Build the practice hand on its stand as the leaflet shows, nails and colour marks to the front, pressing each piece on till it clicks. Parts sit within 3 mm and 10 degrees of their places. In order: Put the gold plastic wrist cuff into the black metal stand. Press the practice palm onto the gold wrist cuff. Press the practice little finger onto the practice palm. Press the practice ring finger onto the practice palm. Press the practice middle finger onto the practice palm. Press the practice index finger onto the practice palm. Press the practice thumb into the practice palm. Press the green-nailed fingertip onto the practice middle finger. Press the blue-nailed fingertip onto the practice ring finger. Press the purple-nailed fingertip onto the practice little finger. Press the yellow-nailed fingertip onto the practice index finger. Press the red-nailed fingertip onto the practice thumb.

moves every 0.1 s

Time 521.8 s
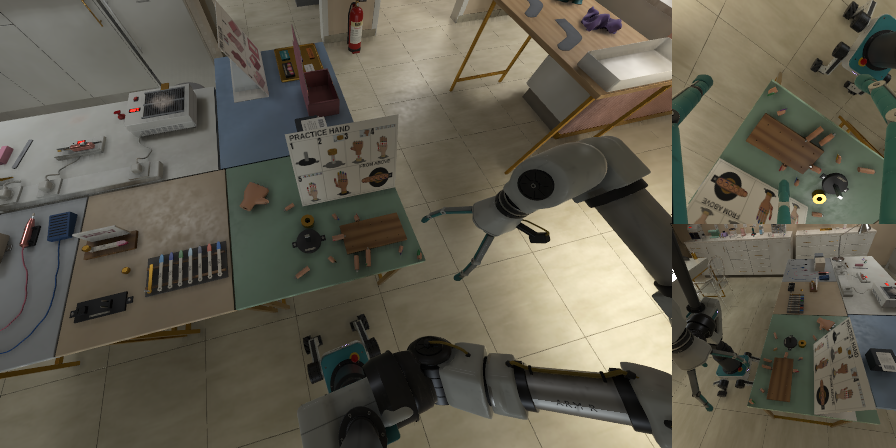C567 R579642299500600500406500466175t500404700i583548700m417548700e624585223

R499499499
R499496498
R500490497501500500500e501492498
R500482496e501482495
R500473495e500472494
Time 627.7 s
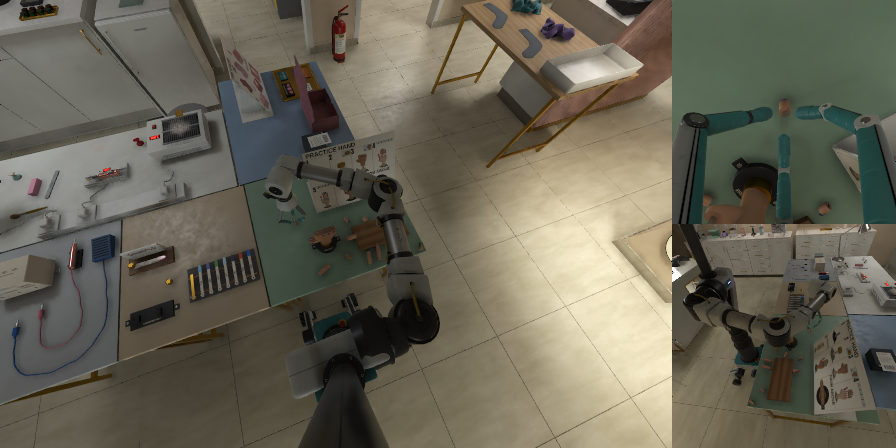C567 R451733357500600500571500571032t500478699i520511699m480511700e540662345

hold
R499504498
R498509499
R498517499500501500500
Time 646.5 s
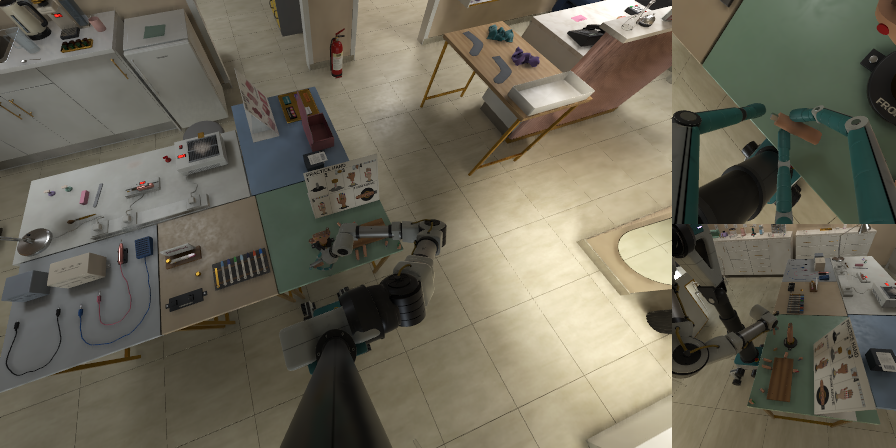C567 R472794317447584487574554541027t500469700i513507700m488507700e594704326

R491496507484515532500e535522444
R491505507485513529500e521540433
R491514507484512528500
R493519506485511526500
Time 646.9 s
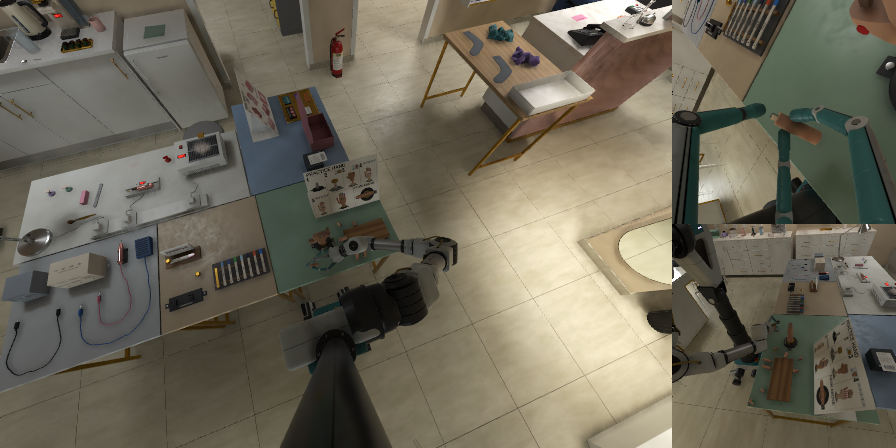C567 R467792319421559482556581519027t500469700i513507700m488507700e602713308

R495519504489509520500
R497514501494506513500
R498508500
R499504499
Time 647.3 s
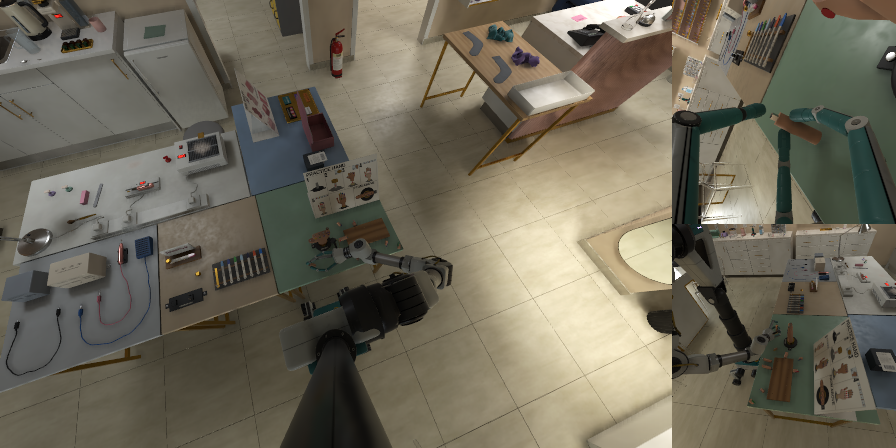C567 R465796321411542483542591507027t500469700i513507700m488507700e599724294

R499501499500501501500
R500500498500501500500
hold
R499499499
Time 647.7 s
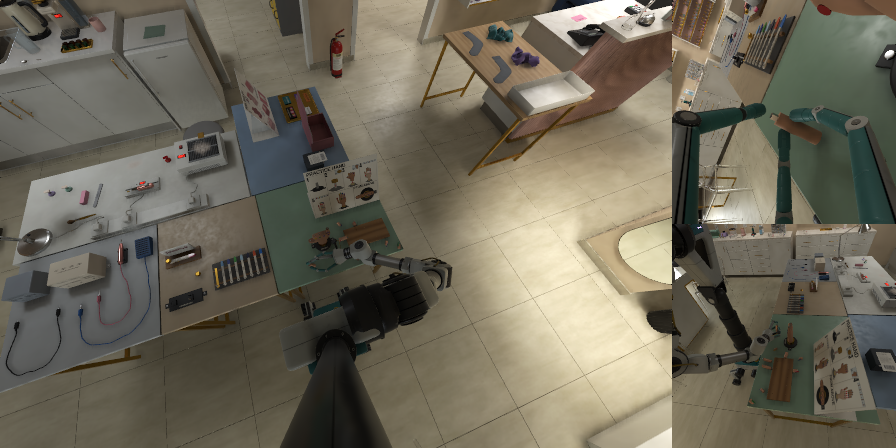C567 R465797320410541484541591506027t500469700i513507700m488507700e599725293

hold
R499501499499500500500
R499504499
R501505499498500500500
R503504500
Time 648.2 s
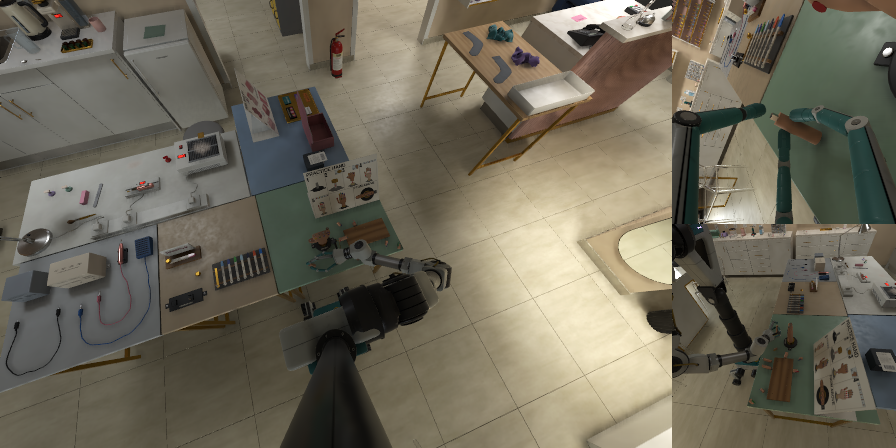C567 R465798321410541484541591505027t500469700i513507700m488507700e598726292

R505502500
R507501500
R508501500500500499500
R509502500
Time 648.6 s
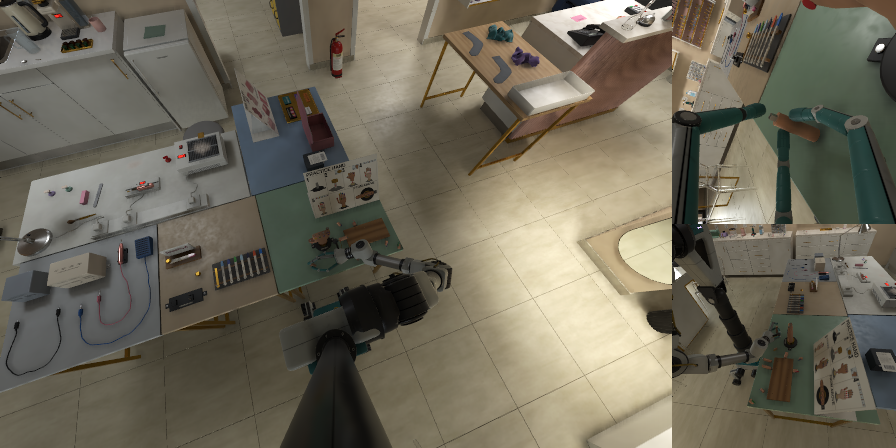C567 R467798321410541483541591504026t500469700i513505700m488506700e599725292

R508502500
R507502500
R505501500
hold
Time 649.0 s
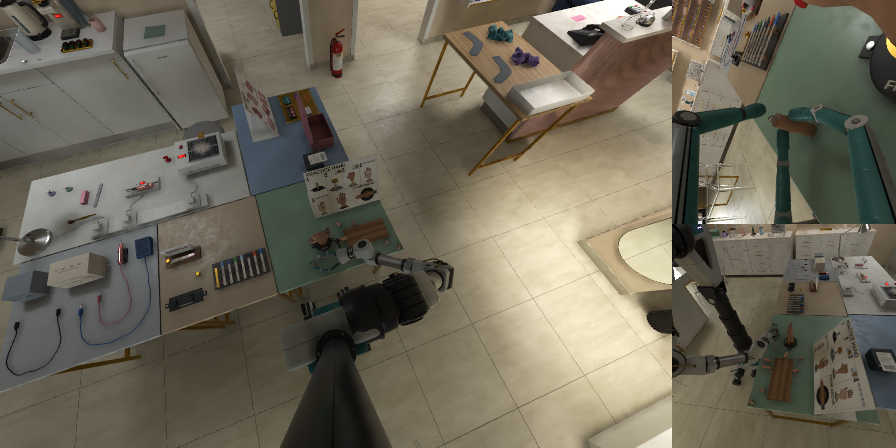C567 R469799321411541483541591504026t500469700i513505700m488505700e600725292

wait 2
R500499499i499501500m500501500
R500498499i499500500m500501500
Rt500499500i500501500m500501500
R499498499501499499500t500498500i501501500m500501500
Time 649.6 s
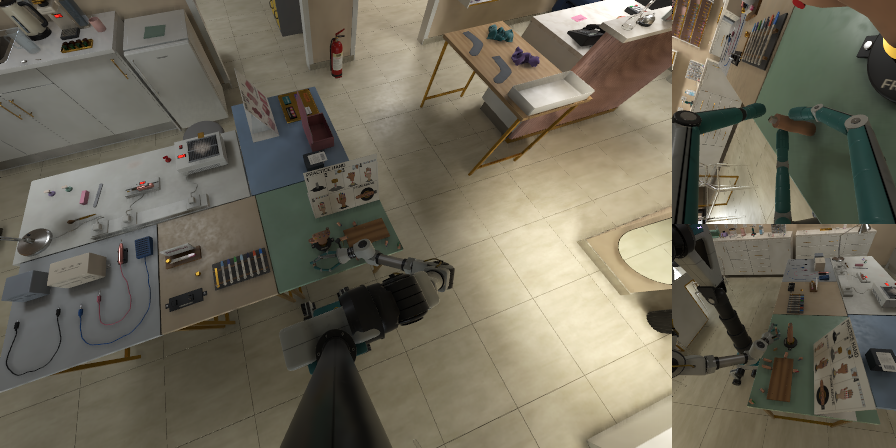C567 R470799321411542483542591504028t500469700i514505700m486506700e600724292

R497498498503498495500t500497500i502501500m499501500
R495497498506497490500t500497500i502502500m498502500
R494496497509496483500t500493500i508506500m492506500
R493495497511495479500t500495500i512509500m488508500e501468554
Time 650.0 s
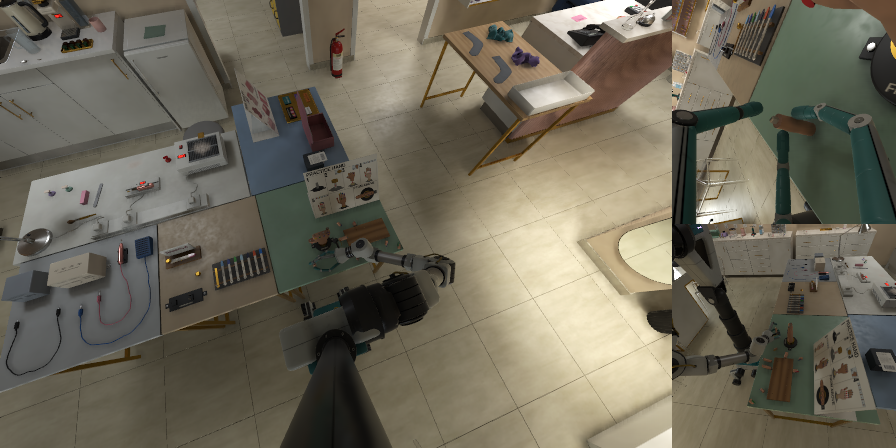C567 R469799321415550483549587509037t500464700i518508700m483509700e601721298

R492495497512494476500t500498500m489507499e492465563
R492496497513493475500t500502500i504504499m494504499e482468563
R493497498513492473500t500504500e472473559
R493499498513491470500t500504500i500501500e463484551
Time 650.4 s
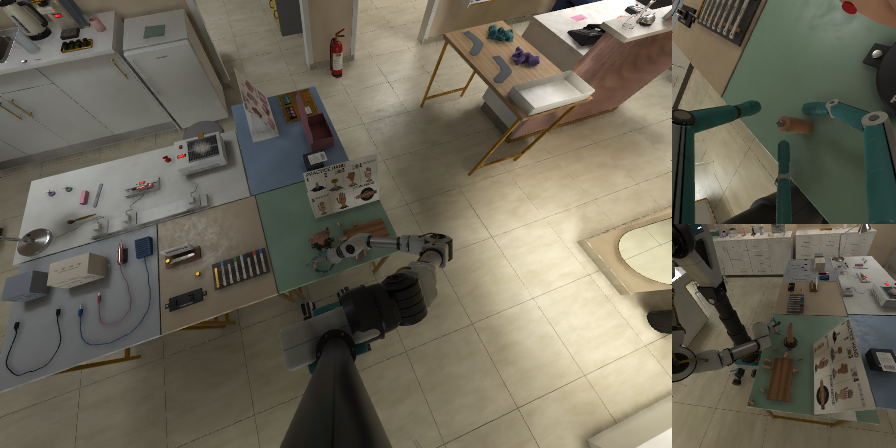C567 R468799319432572486568569525053t500463700i527515699m472516699e597710317

R492501499514489466500t500504500e448496546
R492503500515487461500t500504500
R493503501515486459500
R494502501514486459500t500501500
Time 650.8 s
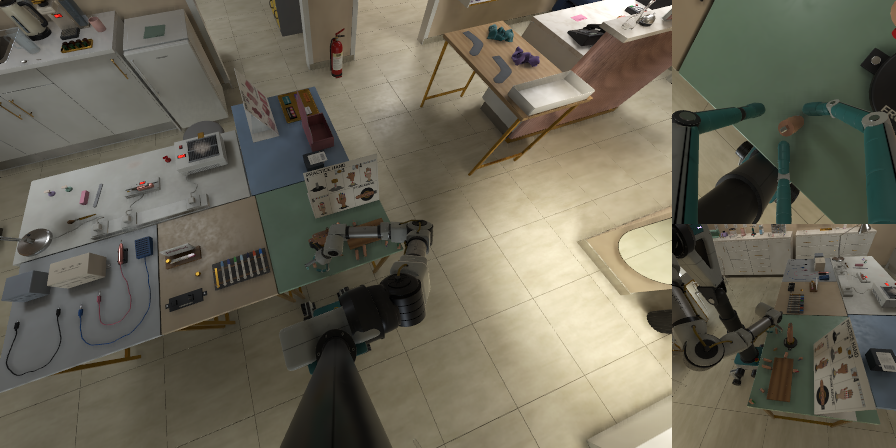C567 R468802319465593492583535543051t500468700i528516700m472516699e578711331

R496501500511488465500
R497499498507490473500
hold
R500498498
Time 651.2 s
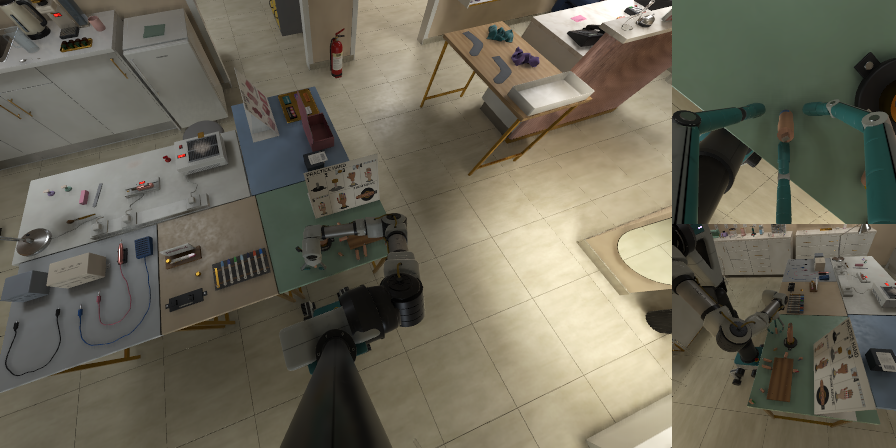C567 R470803320497600500584503555051t500469700i528516700m472516699e557712338

R501499498501499497500
hold
hold
Rt500501500i499499500
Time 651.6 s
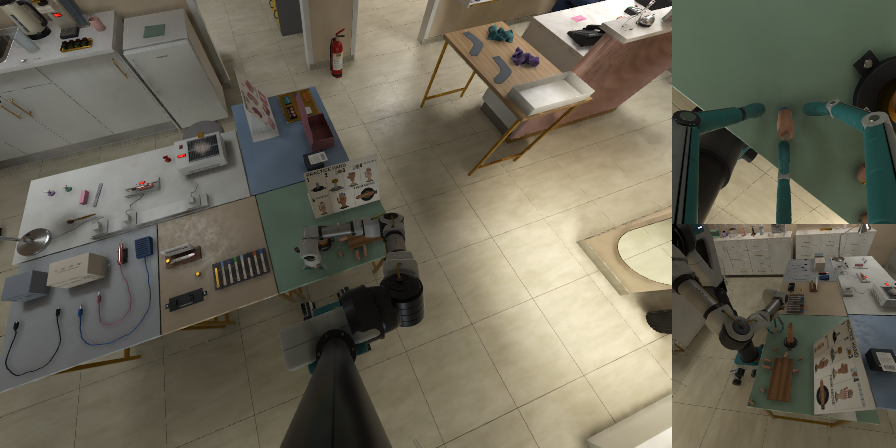C567 R470803320500600500583500555051t500469700i528516700m472516699e556712338

R499499499500503500500t500505500i495497500m504498500
R500499499500506500500t500505500
R500500499500506500500t500505500i495497500m504498500
Rt500505500i495497500m504498500
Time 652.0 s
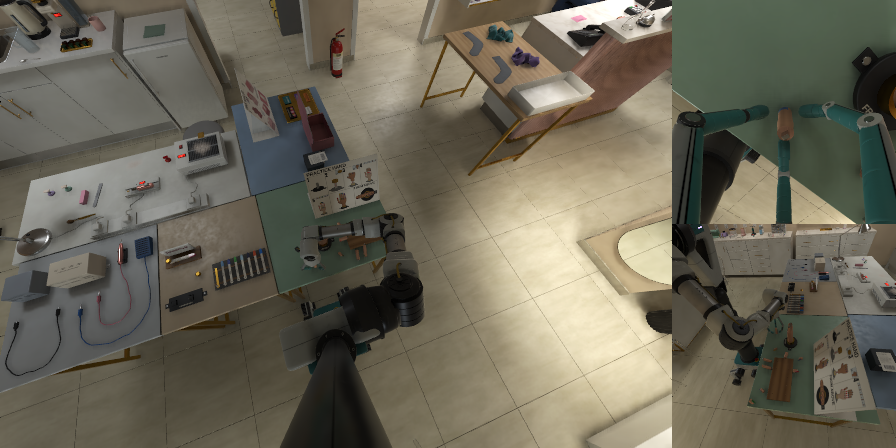C567 R470803320500600500586500552040t500474700i522513700m476514699e556713338

Rt500505500i495497500m504498500
Rt500505500i495497500m504498500
Rt500505500i495497500m504498500
Rt500505500i495497500m504498500
